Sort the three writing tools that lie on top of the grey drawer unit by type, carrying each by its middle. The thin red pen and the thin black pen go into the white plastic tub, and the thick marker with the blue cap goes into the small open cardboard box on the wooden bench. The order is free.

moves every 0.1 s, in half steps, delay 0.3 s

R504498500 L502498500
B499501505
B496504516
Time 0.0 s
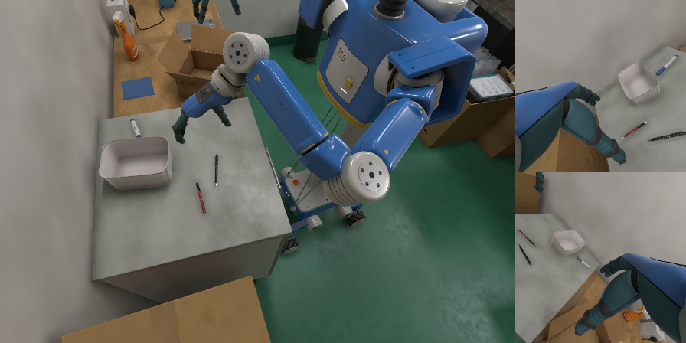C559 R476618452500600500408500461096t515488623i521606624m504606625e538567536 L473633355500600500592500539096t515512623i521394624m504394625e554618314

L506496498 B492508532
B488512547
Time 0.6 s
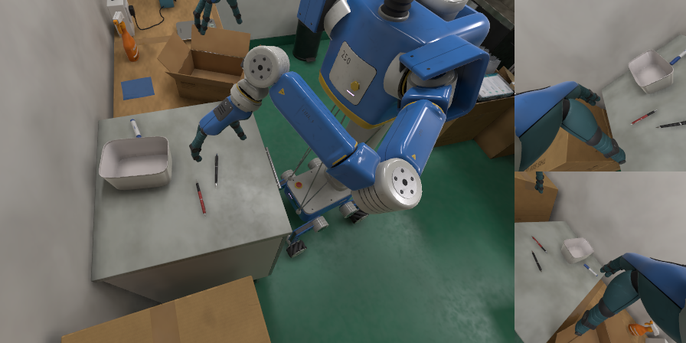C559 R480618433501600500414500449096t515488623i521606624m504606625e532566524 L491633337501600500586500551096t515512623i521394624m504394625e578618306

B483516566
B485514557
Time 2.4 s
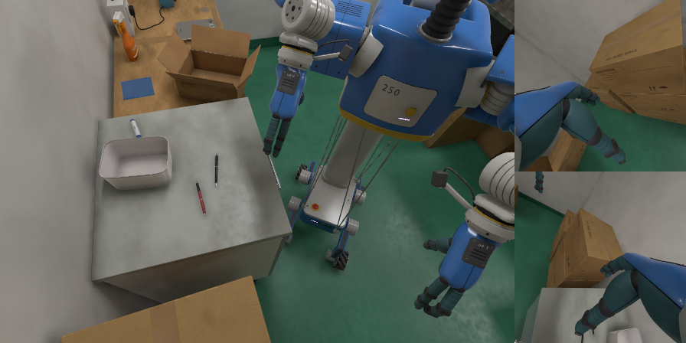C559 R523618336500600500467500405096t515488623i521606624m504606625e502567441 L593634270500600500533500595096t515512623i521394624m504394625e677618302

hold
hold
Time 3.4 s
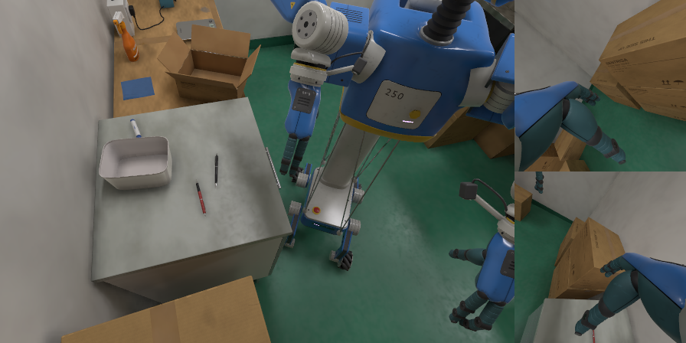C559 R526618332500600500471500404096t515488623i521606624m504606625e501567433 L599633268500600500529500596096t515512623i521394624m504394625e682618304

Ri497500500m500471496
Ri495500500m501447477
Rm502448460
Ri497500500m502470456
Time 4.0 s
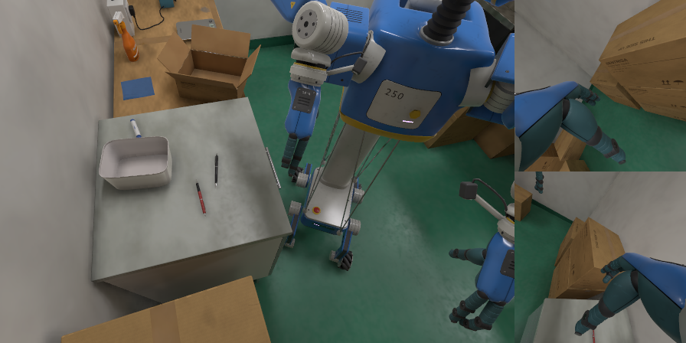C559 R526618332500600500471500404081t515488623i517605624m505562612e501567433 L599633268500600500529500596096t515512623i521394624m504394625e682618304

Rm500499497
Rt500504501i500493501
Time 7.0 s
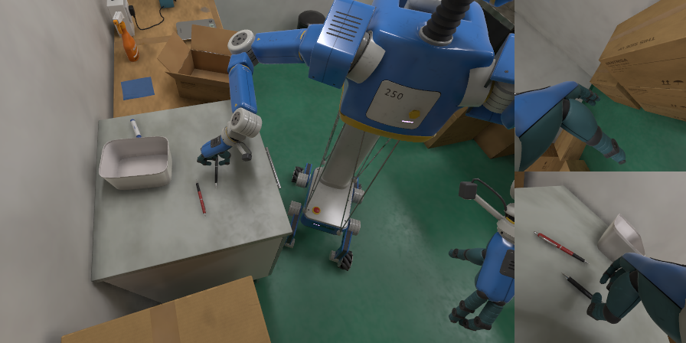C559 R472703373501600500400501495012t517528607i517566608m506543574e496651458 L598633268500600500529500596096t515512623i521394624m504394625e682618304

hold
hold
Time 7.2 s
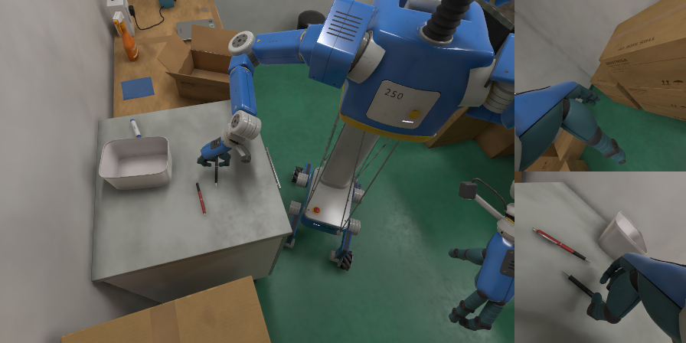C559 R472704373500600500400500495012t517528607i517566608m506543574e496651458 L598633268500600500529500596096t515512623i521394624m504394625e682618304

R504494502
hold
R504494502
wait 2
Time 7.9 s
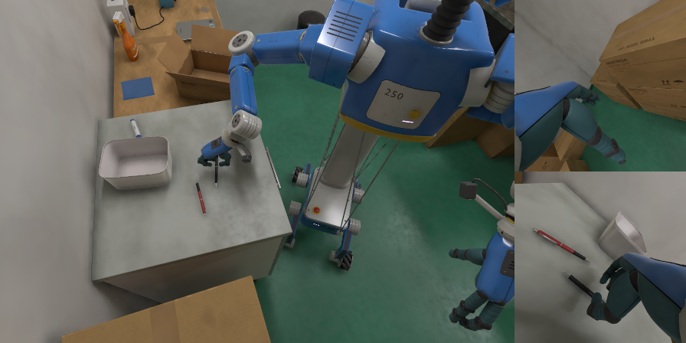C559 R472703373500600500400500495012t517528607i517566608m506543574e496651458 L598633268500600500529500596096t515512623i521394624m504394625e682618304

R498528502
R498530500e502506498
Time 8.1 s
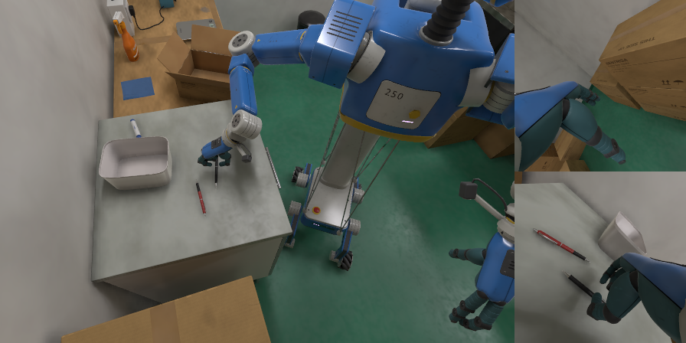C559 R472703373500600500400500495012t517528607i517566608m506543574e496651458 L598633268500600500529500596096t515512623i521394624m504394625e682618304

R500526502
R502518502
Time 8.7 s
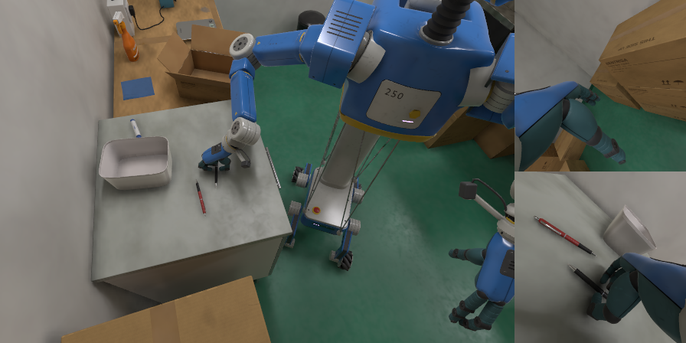C559 R472711373500600500400500495012t517528607i518566607m506543574e497653458 L598633268500600500529500596096t515512623i521394624m504394625e682618304

hold
Ri500500501
Rt501505500i501496501
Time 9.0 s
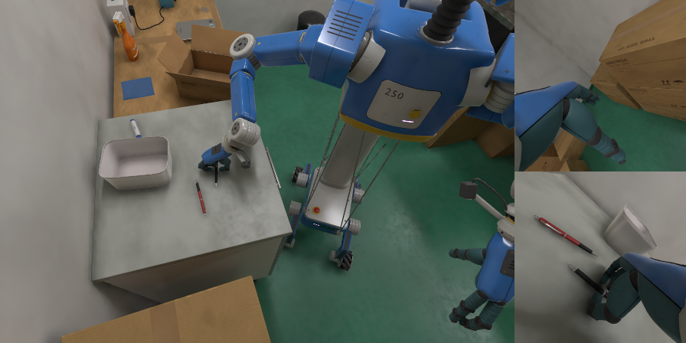C559 R472711373500600500400500495012t517528606i518566607m506543574e497653458 L599633268500600500529500596096t515512623i521394624m504394625e682618304

hold
Ri500495500
Ri500495500
Rt500501500i500495500
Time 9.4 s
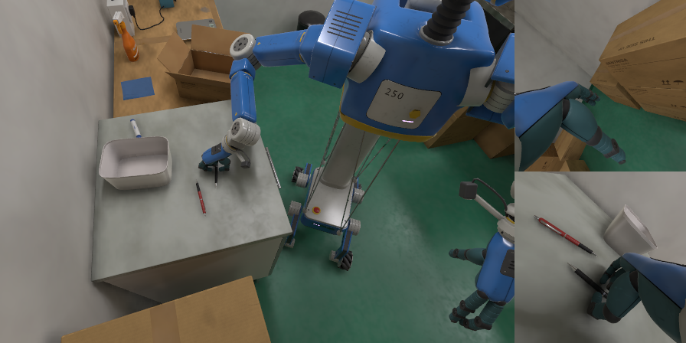C559 R472711373500600500400500495007t518531607i518563608m506543574e497653458 L599633269500600500529500596096t515512623i521394624m504394625e682618304

Rt500502500i501495500
Rt500503500i501495500
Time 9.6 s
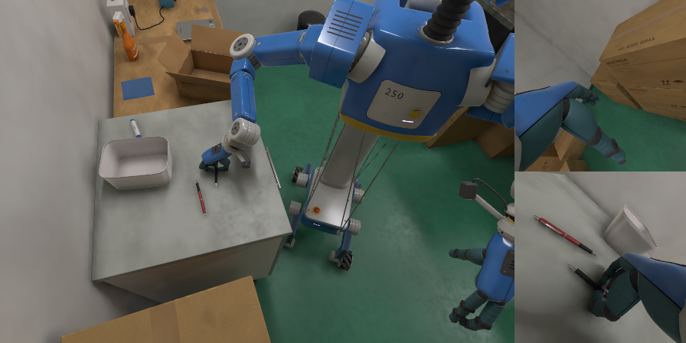C559 R472711373500600500400500495004t518533607i518561608m506543574e497653458 L599633268500600500529500596096t515512623i521394624m504394625e682618304

Rt500503500i500495501
Rt500499499i499500500
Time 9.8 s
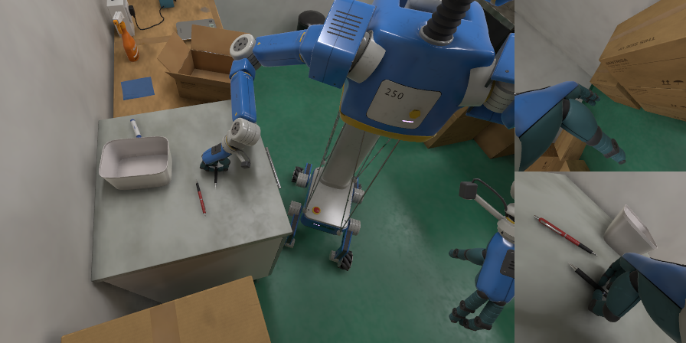C559 R472711373500600500400500495002t518534607i519558608m506543574e497653458 L598633268500600500529500596096t515512623i521394624m504394625e682618304

Rt500501498i500498498m500500498
Rt500502498m500500497
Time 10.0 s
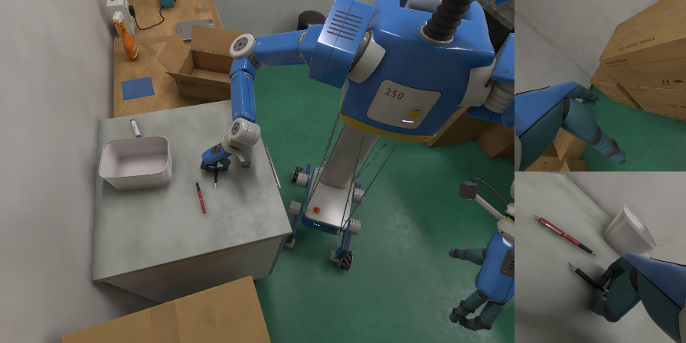C559 R472711373500600500400500495000t518535607i519556608m506543574e497653458 L599633269500600500529500596096t515512623i521394624m504394625e682618304

Rt501504499i501497499m500500497
Rm500500497
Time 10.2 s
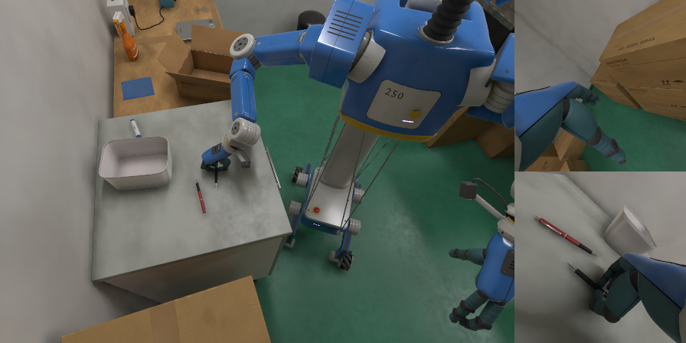C559 R472711373500600500400500495000t518534606i519556607m506543573e497653458 L599633268500600500529500596096t515512623i521394624m504394625e682618304

Rm500500497
Ri500497499m500500497
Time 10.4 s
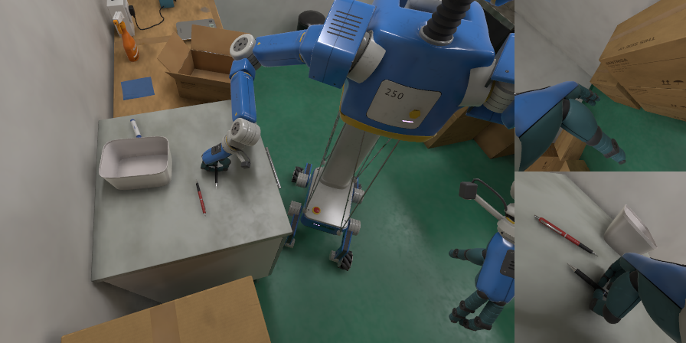C559 R472711373500600500400500495000t518535606i519555607m506543572e497653458 L598633268500600500529500596096t515512623i521394624m504394625e682618304

R502494502m500500497
R502488502m500500497
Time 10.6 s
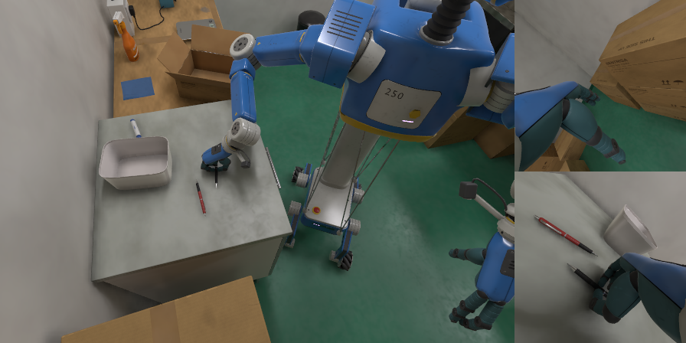C559 R472711373500600500400500495000t518535606i519555607m506543570e497653458 L599633269500600500529500596096t515512623i521394624m504394625e682618304

R502480500
R500470500500498502500t500504498i501496498m500501498
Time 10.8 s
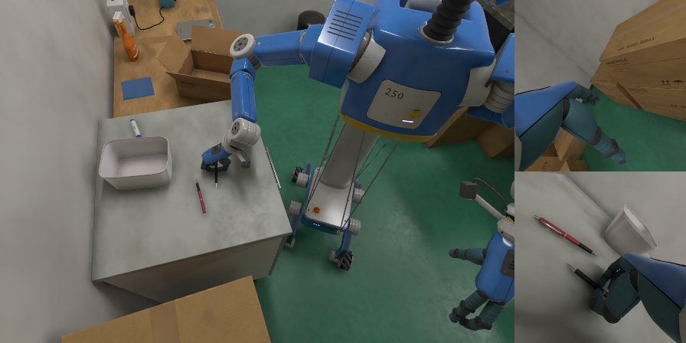C559 R472711373500600500400500495000t518535606i519555608m506543568e497653458 L598633268500600500529500596096t515512623i521394624m504394625e682618304

R494456500500494502500
R486444501500486500500
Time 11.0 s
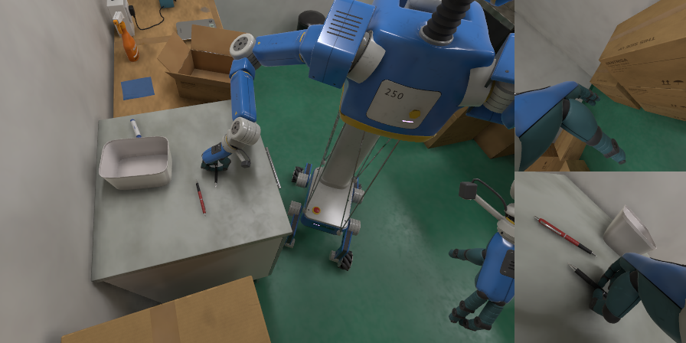C559 R472710373500600500400500495000t518535606i519555608m506543566e497653458 L598633268500600500529500596096t515512623i521394624m504394625e682618304

R470434499500476500500
R450426498500464500500
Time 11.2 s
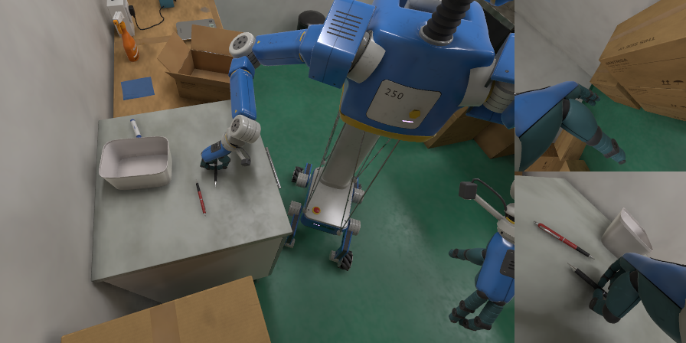C559 R471706373500600500400500494000t518535606i519555608m506544565e496651459 L598633268500600500529500596096t515512623i521394624m504394625e682618304

R432424498500456500500
R421430496500454500500e494444519
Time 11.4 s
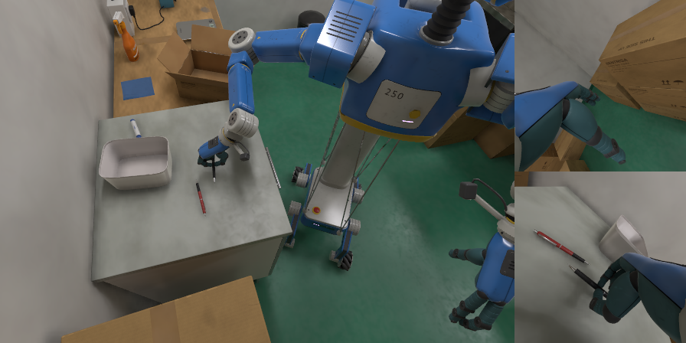C559 R466697372500600500402500482000t518535606i519555608m506544565e495646461 L598633268500600500529500596096t515512623i521394624m504394625e682618304

R413440497500452500500
R409448496500452500500
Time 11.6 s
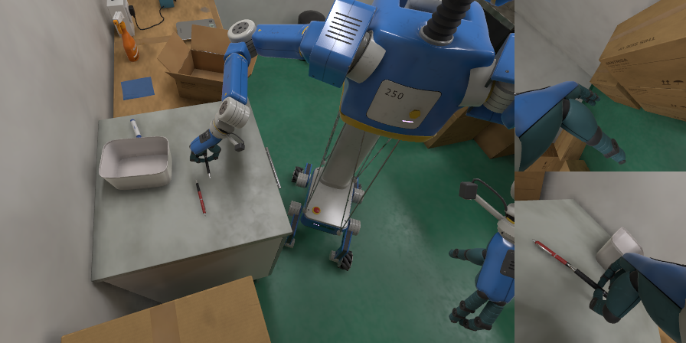C559 R461692372500600500405500470000t518535606i519555608m506544565e495640464 L599633268500600500529500596096t515512623i521394624m504394625e682618304

R407456496498454500500
R405460494498454502500
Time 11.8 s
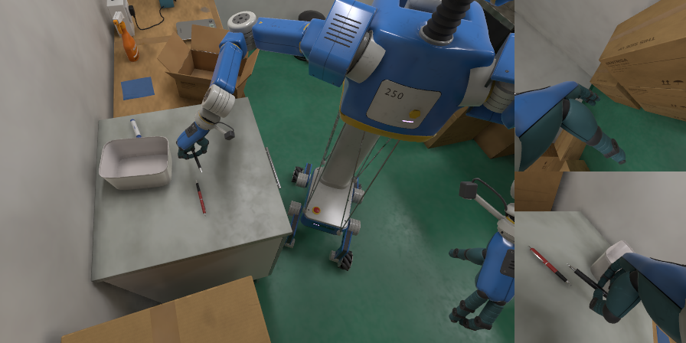C559 R449684372501600501414501450000t518535606i519555608m506544565e494635465 L599633269500600500529500596096t515512623i521394624m504394625e682618304

R401468496500452502500
R399474494500452502500
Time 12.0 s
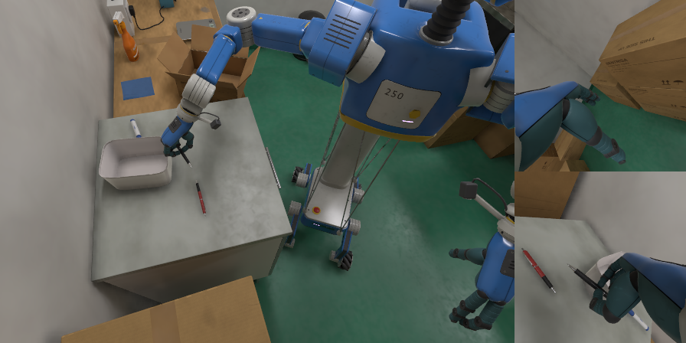C559 R439680371501600500423501436000t518535606i519555608m506544565e493632463 L598633268500600500529500596096t515512623i521394624m504394625e682618304

R401486496500454502500
R407502496500460502500
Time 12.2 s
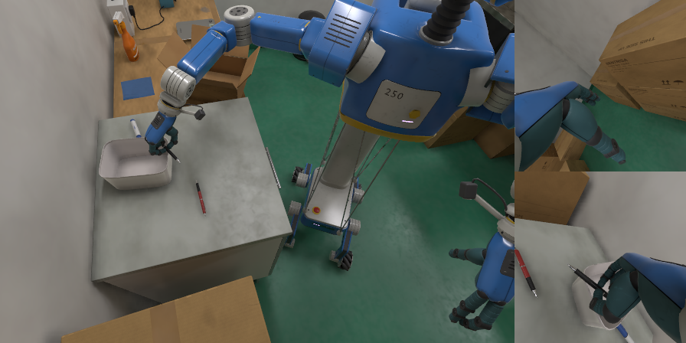C559 R431678370501600500432501427000t518535606i519555608m506544565e490630459 L598633269500600500529500596096t515512623i521394624m504394625e682618304

R428516498500470502500
R460524499500484502500
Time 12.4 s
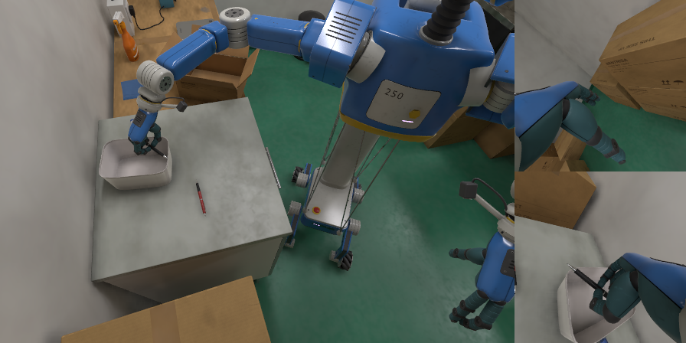C559 R417676370501600500449500414000t518535606i519555608m506544565e487630452 L598633269500600500529500596096t515512623i521394624m504394625e682618304

R486520501500494502500
R498506504
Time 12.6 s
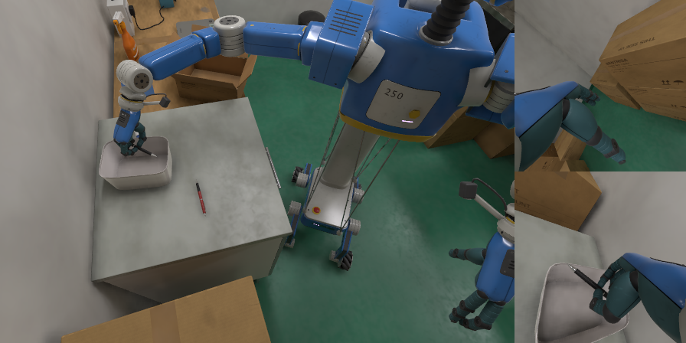C559 R411678369501600500456500410000t518535606i519555608m506544565e484632443 L598633268500600500529500596096t515512623i521394624m504394625e682618304

R504498504
hold
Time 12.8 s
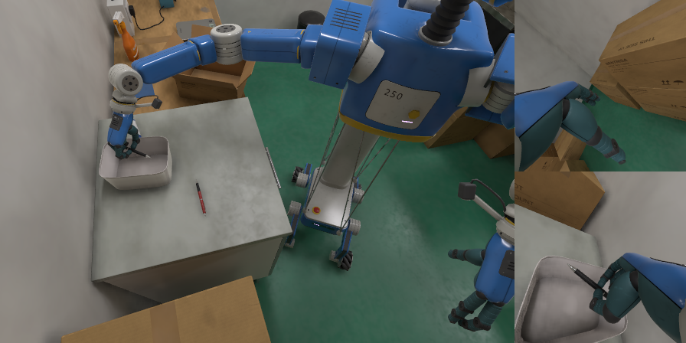C559 R409681369500600500458500409000t518535606i519555608m506544565e483634440 L598634268500600500529500596096t515512623i521394624m504394625e682618304

hold
R502512502
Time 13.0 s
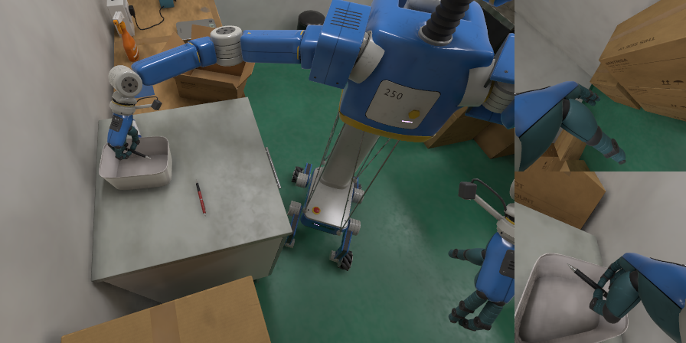C559 R409681369500600500458500409000t518535606i519555608m506544565e483634440 L598633269500600500529500596096t515512623i521394624m504394625e683618304

R502528502
R502552502
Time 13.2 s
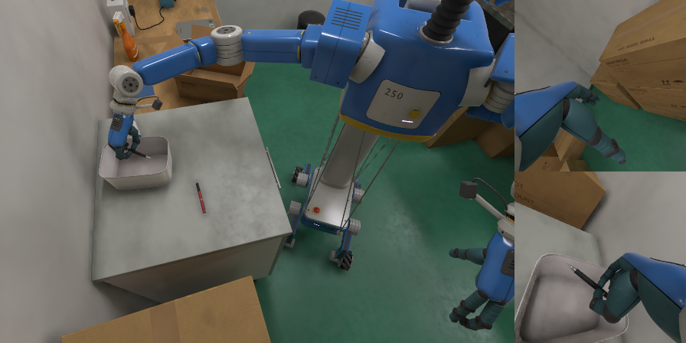C559 R409681369500600500458500409000t518535606i519555608m506544565e483634440 L599633269500600500529500596096t515512623i521394624m504394625e683618304

R502568500
R502578500
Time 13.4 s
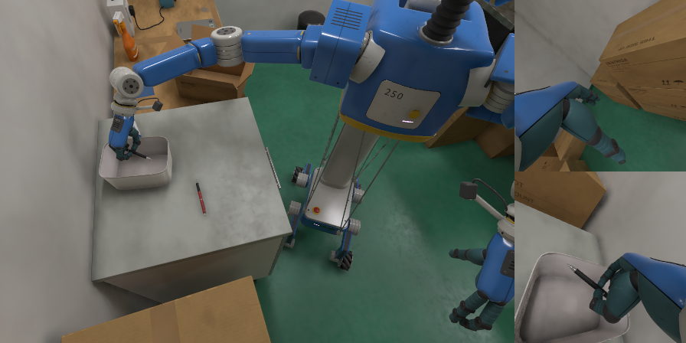C559 R409686369500600500458500409000t518535606i519555608m506544565e483636440 L599633268500600500529500596096t515512623i521394624m504394625e683618304

R502576500
R504566502
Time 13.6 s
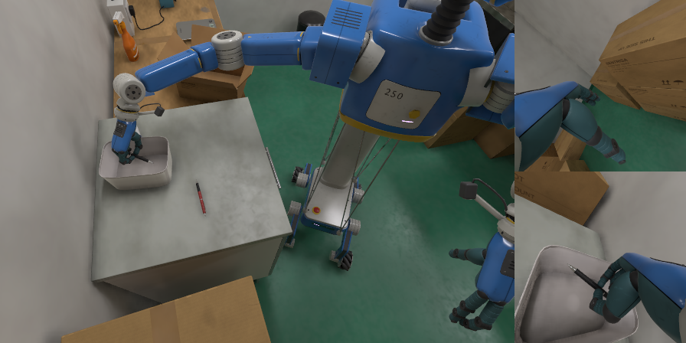C559 R409692369500600500458500409000t518535606i519555608m506544565e484640438 L599633269500600500529500596096t515512623i521394624m504394625e683618304

R504550502
R504534504
